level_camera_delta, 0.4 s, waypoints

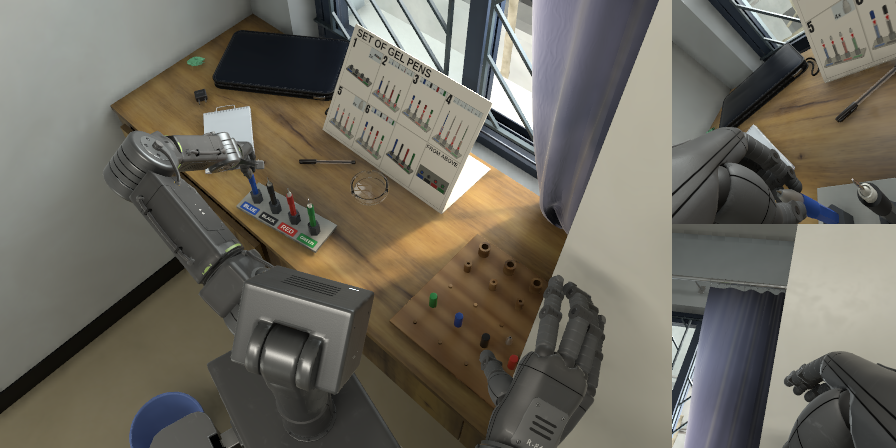R 122 525 248, 10 42 90, 57 -76 29, 81, tips 13 -10 103, 18 89 104, 3 90 105, -11 90 102, -24 88 86. L -302 1159 972, 0 100 -1, -8 -1 -100, 5, tips 15 -31 104, 21 -49 106, 5 -47 105, -8 -35 47, -18 -35 43. Base. Camera 2165, -7 82 57, 100 8 0

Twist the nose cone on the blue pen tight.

R502500500500500500500t500500500 L500499503502536500495t498488496i498508497m500504498r499499499l500501501 B500500500
